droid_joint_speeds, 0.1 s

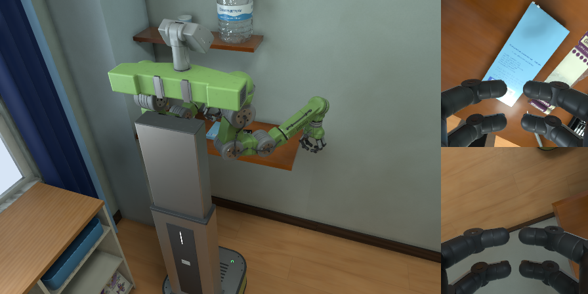R joints 45 -16 79 56 105 165 -10, 369 -486 1078, 0 0 -100, 34 94 0, 8, tips 18 -12 130, 18 12 130, -18 12 131, -18 -11 131. L joints -9 2 66 40 129 137 -101, 558 117 1035, 2 -1 -100, 52 -85 2, 14, tips 18 15 130, 18 -15 130, -18 -15 130, -18 15 130. Torso joints 838. Base. Camera -962 -558 2093, 73 31 -61, 36 -93 -4

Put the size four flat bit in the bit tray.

[0.00, 0.02, -0.01, -0.01, 0.00, 0.00, 0.00, 0.94, 0.000, 0.000, 0.000, 0.000, 0.000, 0.000, 0.000, 0.000, 0.000, 0.000, 0.000, 0.000, 0.55, -0.19, 0.43, -0.09, -0.25, 0.30, -0.40, 0.89, 0.000, 0.000, 0.000, 0.000, 0.000, 0.000, 0.000, 0.000, 0.000, 0.000, 0.000, 0.000, 0.000, 0.000, 0.000, 0.00]
